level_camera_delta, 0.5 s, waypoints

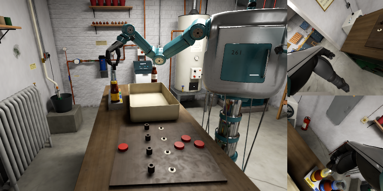R -184 150 996, 1 100 -1, -94 1 -35, 12, tips 16 33 124, 24 61 126, 7 60 125. L 508 193 475, 0 100 0, 37 0 93, 96, tips 15 12 123, 21 -106 124, 4 -106 125. Base. Camera 453, -1 34 94, 100 1 0

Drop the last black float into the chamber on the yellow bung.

R483516531500501500488t502507498i499493498m500499500 L500500500 B500500501
